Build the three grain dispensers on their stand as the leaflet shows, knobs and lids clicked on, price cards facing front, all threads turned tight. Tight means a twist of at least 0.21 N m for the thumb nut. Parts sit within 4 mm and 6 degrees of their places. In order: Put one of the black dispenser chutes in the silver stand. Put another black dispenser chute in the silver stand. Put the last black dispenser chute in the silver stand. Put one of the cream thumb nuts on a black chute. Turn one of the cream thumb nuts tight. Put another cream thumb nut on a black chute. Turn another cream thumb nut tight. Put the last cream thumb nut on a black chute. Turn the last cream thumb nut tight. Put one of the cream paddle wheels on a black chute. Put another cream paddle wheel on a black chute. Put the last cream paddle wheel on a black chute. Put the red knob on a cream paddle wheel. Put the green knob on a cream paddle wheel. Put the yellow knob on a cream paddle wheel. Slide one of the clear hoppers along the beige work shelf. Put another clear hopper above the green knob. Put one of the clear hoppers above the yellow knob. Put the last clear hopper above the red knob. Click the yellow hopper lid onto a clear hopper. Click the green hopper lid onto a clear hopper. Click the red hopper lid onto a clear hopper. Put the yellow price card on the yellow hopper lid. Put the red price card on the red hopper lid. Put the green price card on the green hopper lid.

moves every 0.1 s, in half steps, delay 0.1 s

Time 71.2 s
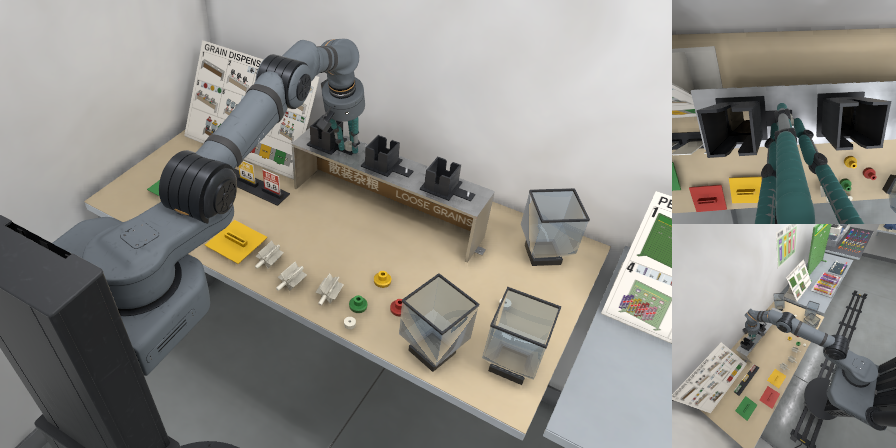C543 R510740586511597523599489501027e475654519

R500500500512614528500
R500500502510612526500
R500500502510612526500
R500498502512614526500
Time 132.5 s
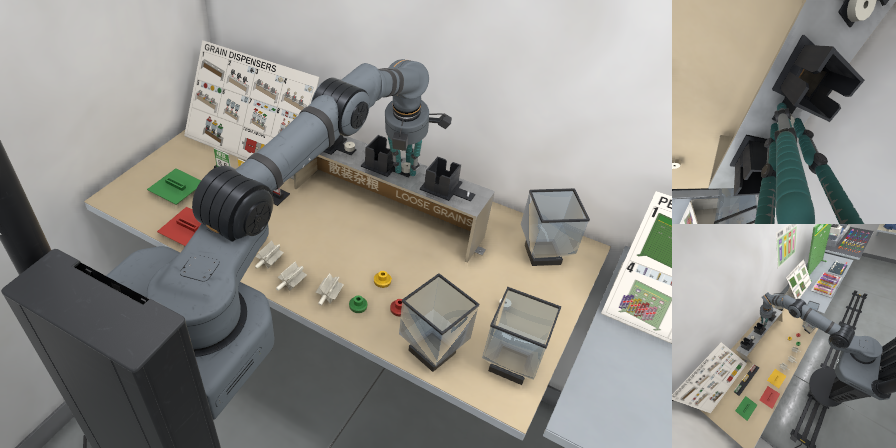C543 R545741562510597523434489574028e501657501

R500498502500500500506
R500496502500492498500
R500496500498454490500
R502498498493414479500
R502500498492396474500
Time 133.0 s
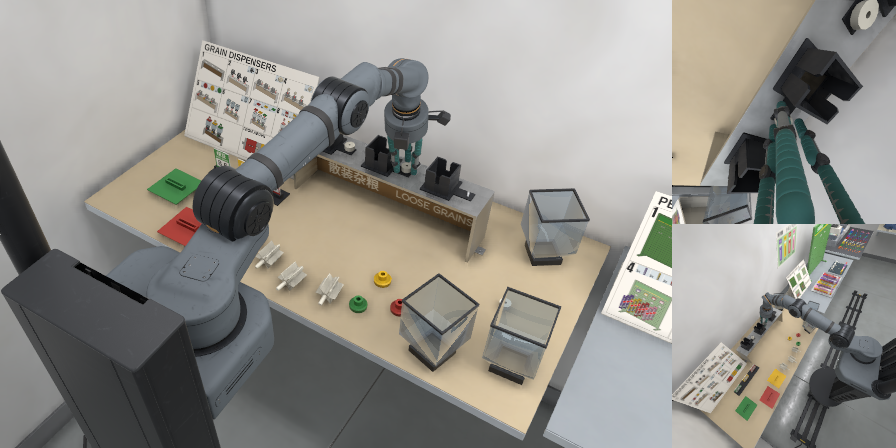C543 R545740563510597523418495557034e502655501

R502500500490392474500
R500502500490390474500
R500500500489392476500
R500500498489394476500
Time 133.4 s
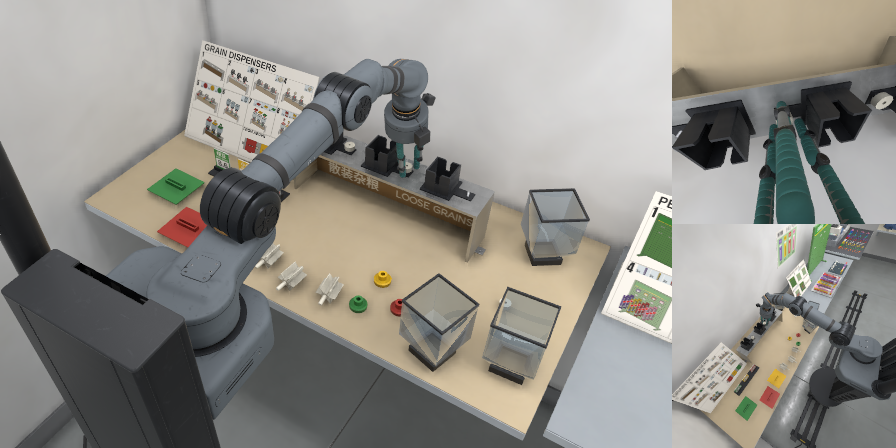C543 R545740563510597523402513488034e503653500

R502500500492394474500
R500500500492392474500
R500500500489392476500
R500500500489392476500
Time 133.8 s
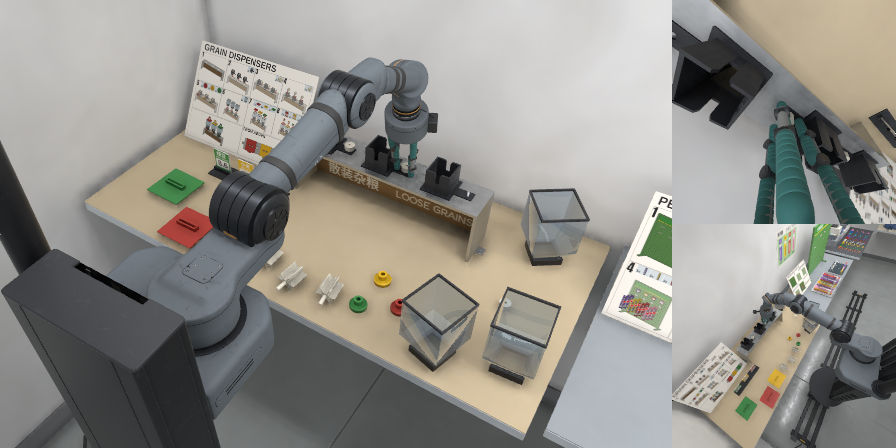C543 R545740563510597524445525420034e505652499

R500500500492392474500
R500500500492392474500
R500500498489392476500
R500500500489390476500
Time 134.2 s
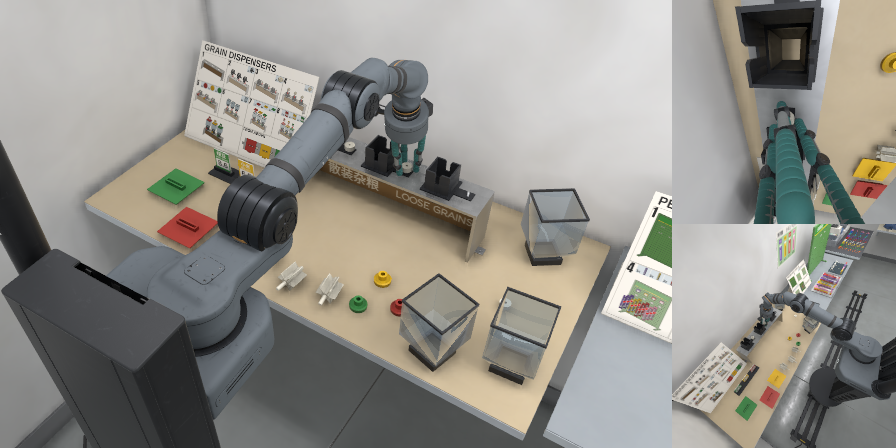C543 R545740563510597524526521406034e506651498

R500500500489392476500
R500500500490394474500
R500500500492392474500
R500500500490390474500
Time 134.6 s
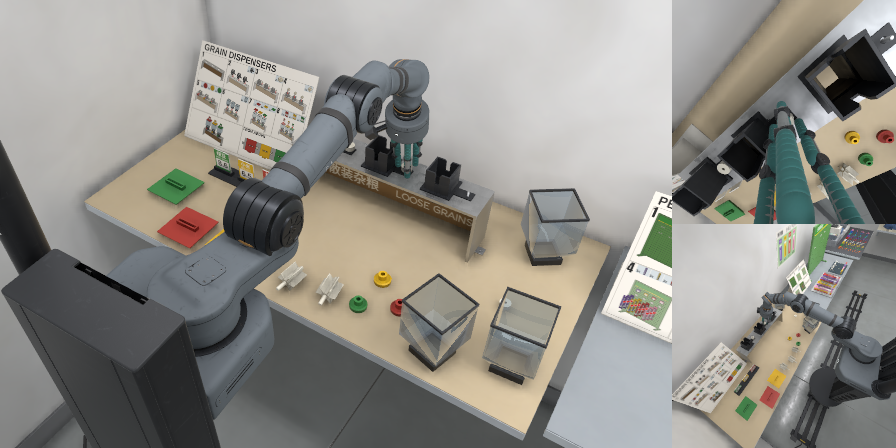C543 R545740563510597523589502455034e507653497

R500500498489392476500
R500500500489392476500
R500500500490392474500
R500500500490392474500
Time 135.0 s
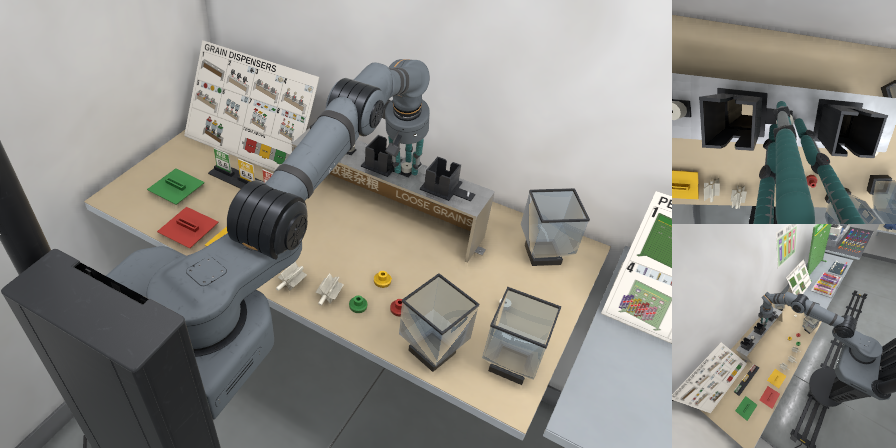C543 R545740563509597523592483536034e508655497

R500500500492392474500
R500500500491392476500
R500500500489394476500
R500500500490394474500
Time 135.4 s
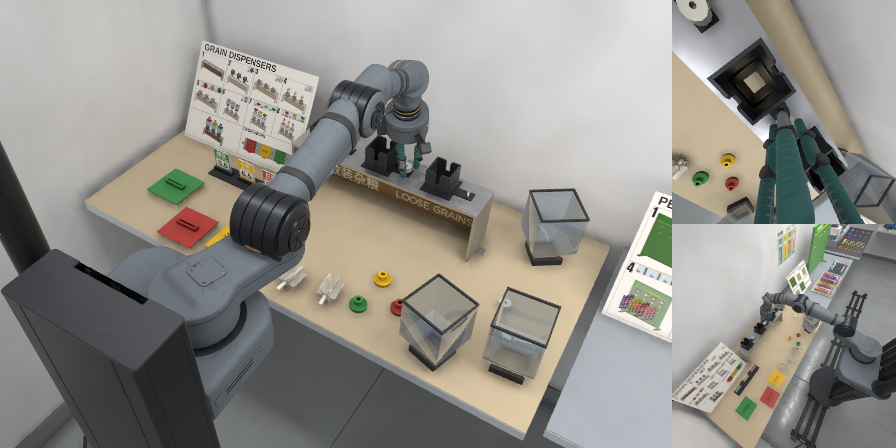C543 R545740563509597524531475592034e509655496

R500500500491400476492
R502500498494436485500
R500500500
hold
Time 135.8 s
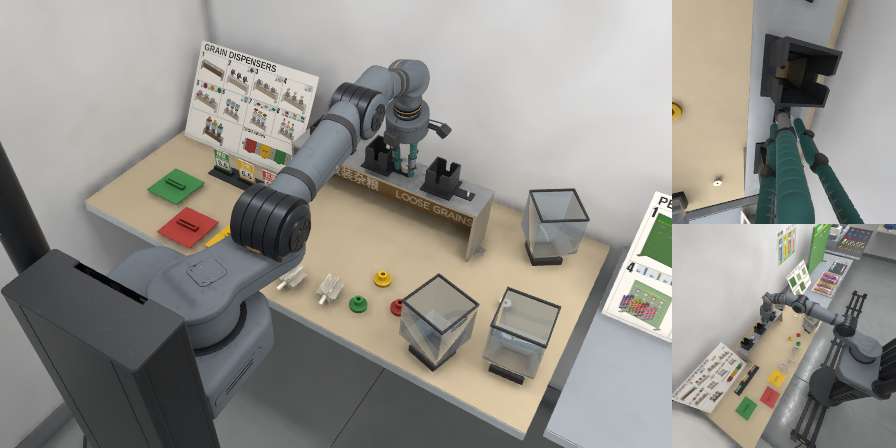C543 R545740562509597523464482591028e509656496

R500500500500508502500
R500500500504546511500
R500500500509586520500
R500500500511606524500
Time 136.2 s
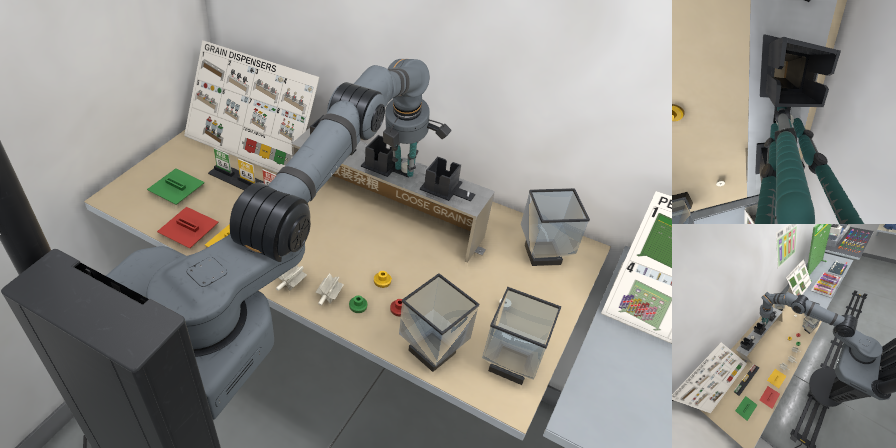C543 R545740562509597523477480595028e509656496

R500500502510610526500e500502500
R500500502510608526500
R500500502510606526500
R500498502510608526500
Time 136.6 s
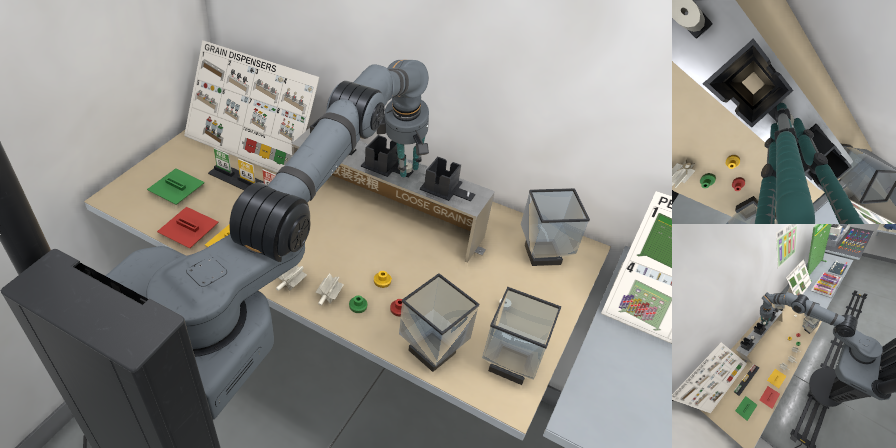C543 R545740562510597523556476579028e509655496

R500498502510608526500
R500498502512608526500
R500498502512608526497
R500498502510608526500
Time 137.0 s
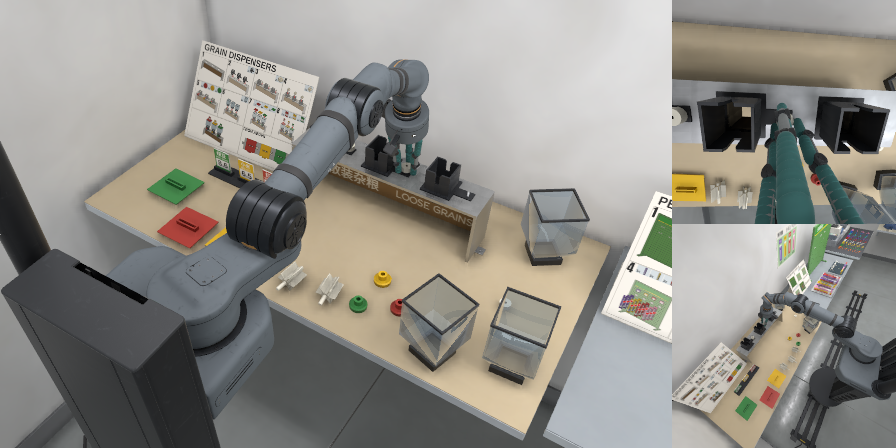C543 R545740562510597523599488510028e508654497

R500500502510608526500
R500500502511608524500
R499500504511608524500
R499500504510608526500
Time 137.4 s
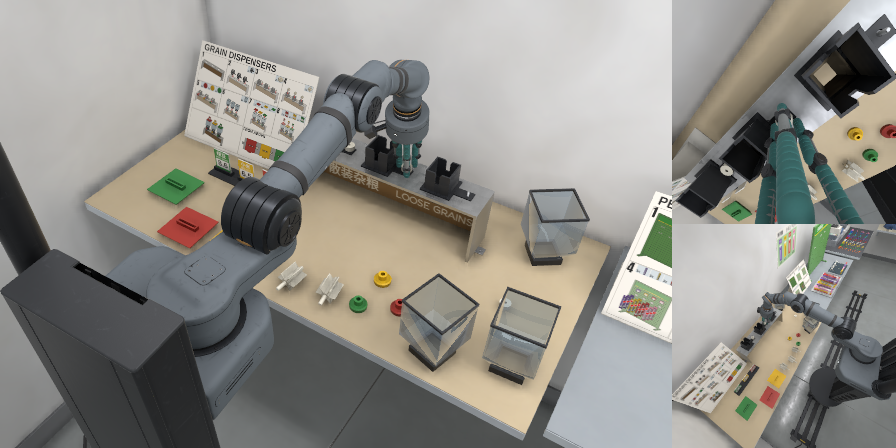C543 R545740562510597523575508434027e507653498

R502500502512608526500
R502500502513608524500
R502500502511608524500
R502500502510608526500
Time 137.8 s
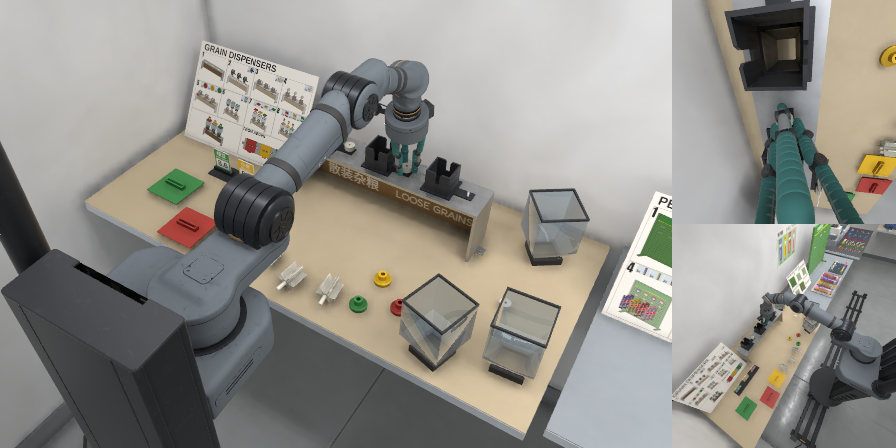C543 R545740562510597523500524403028e506652499

R502500502510608526500
R502500502510608526500e498502500
R500500502511610524500
R500500502510610526500
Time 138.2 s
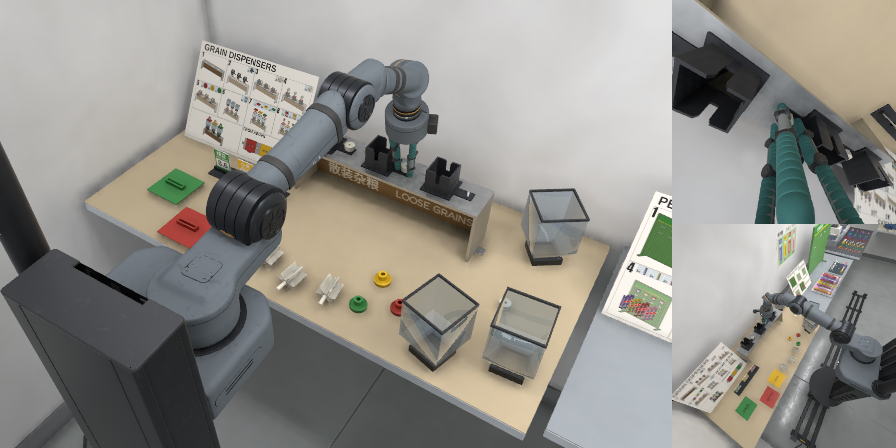C543 R545740562509597523426522437028e505653500

R500500502510608526500
R500502500510608526500
R500500500511608524500
R500500500510608526500
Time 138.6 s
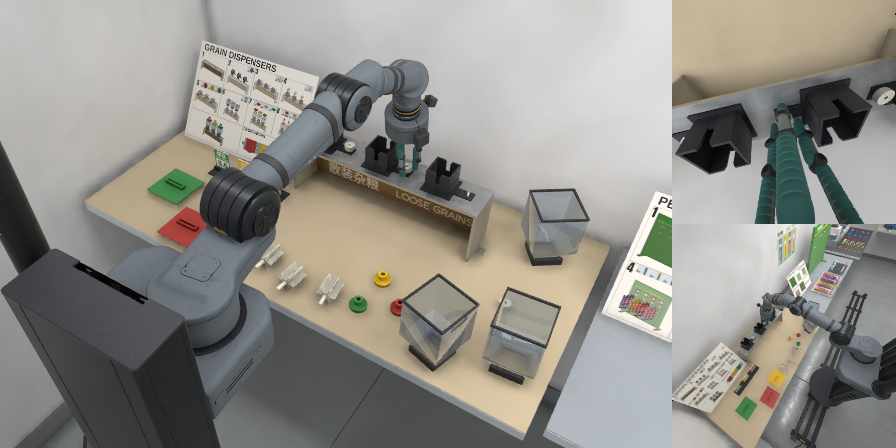C543 R545740563510597523401506515027e503654500

R500500500509600524500
R500500500506562515500
R500500500503522507500
hold
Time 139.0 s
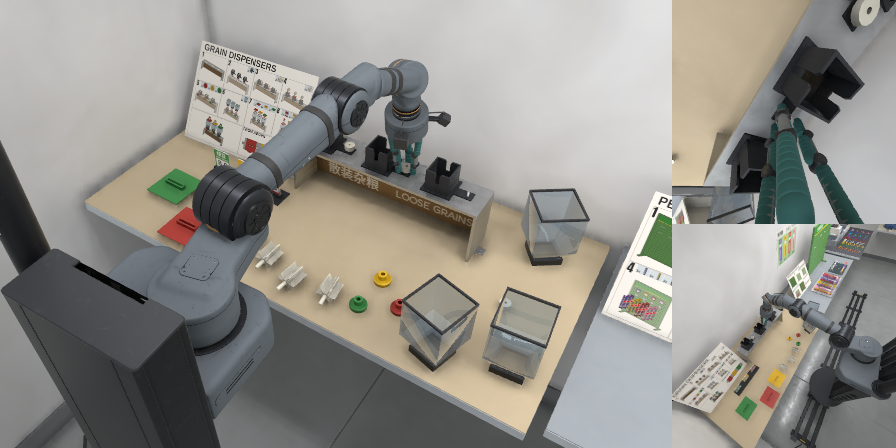C543 R545740563510597523432490573027e501656501

hold
R500500500500498500507
hold
hold
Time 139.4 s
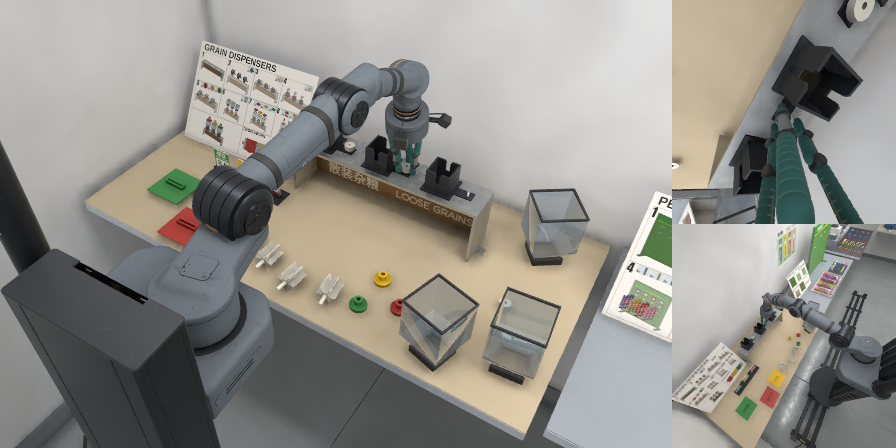C543 R545740563509597523433489574031e502656501

hold
R500502500498494498500
R500500500496456489500
R500500500493414479500
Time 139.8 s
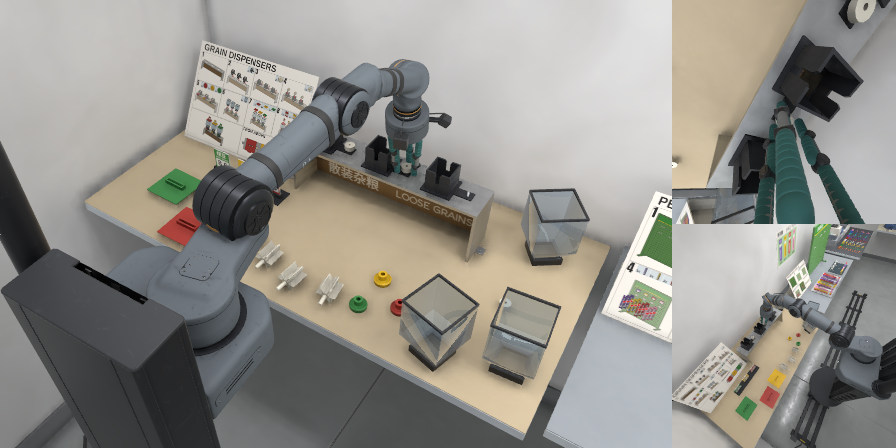C543 R545741563510597523432490573034e502657501

R502500500492394474500
R500500500490392474500
R500500500490392474500
R500500500489392476500
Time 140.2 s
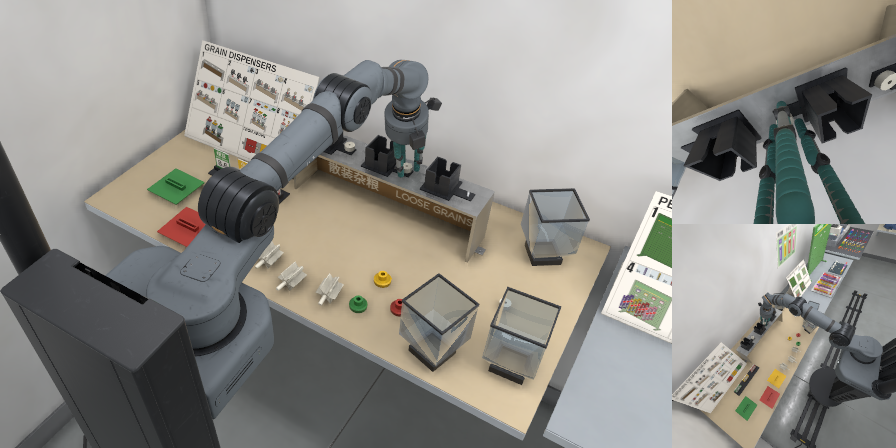C543 R545741563510597523401508509034e503654500

R500500500489392476500
R500500500491392476500
R500500500491392476500
R500498500492392474500
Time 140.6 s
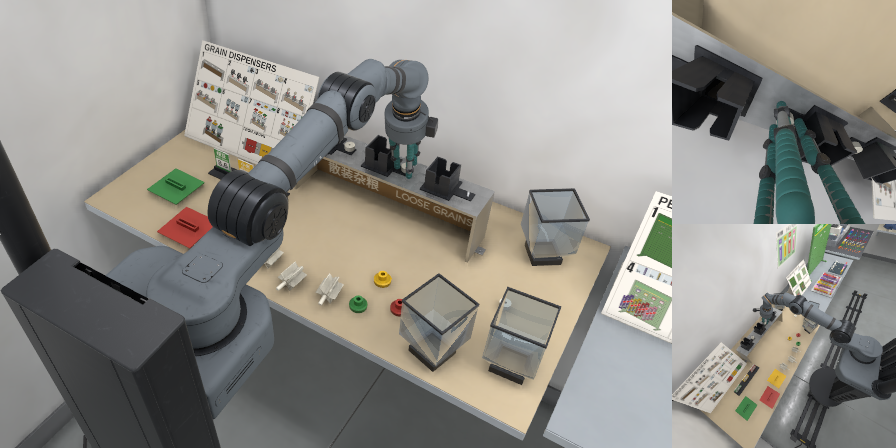C543 R545741563510597523430523433034e505653500

R500500500492392474500
R500500500490394474500
R500500500490392474500
R500500500489392476500
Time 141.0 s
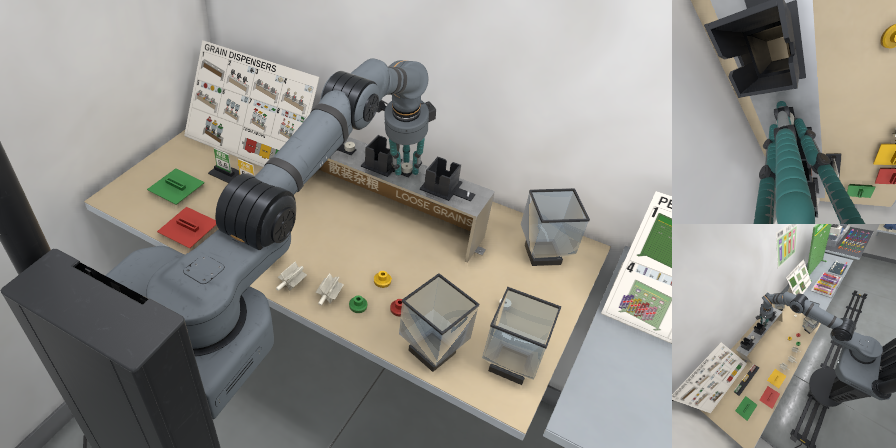C543 R545741563510597523506523403034e506652499

R500500498489392476500
R500500500489392476500
R500500500492392474500
R500500500492392474500
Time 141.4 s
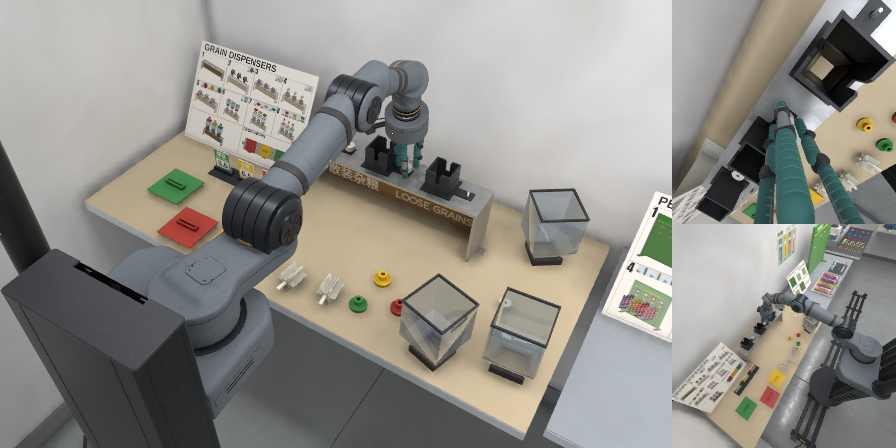C543 R545741563510597523579507439034e507653498

R500500498489392476500
R500500500489392476500
R500502502490392474500
R500500500490392474500
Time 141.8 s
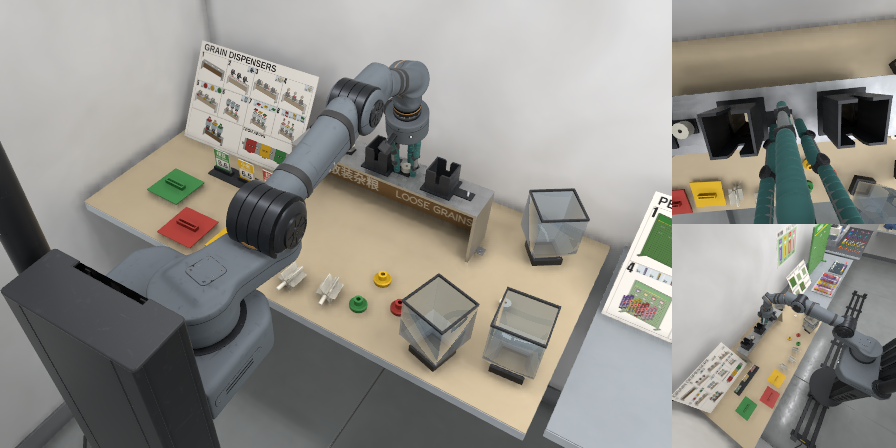C543 R545741563509597524598487516034e508654497

R500500498490392474500
R500500500490392474500
R500500500489394476500
R500500500489394476500
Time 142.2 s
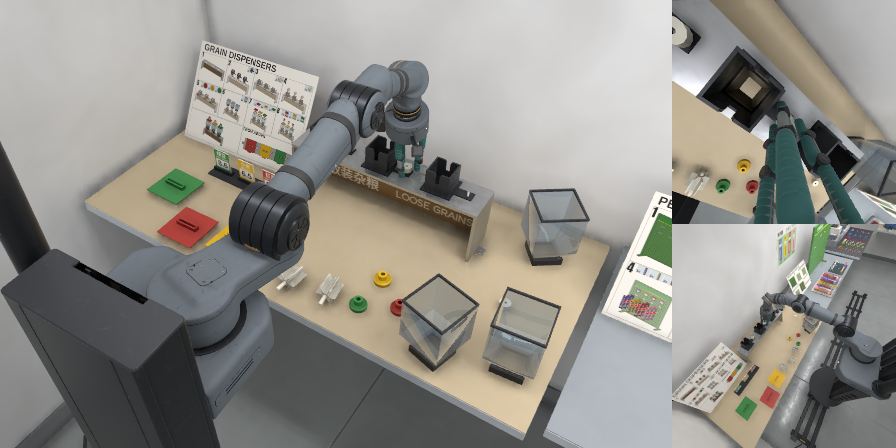C543 R545741563510597523550475583034e509655496

R500500500490392474500
R500500500491398476491
R500500500494438485500
R500500500499478496500
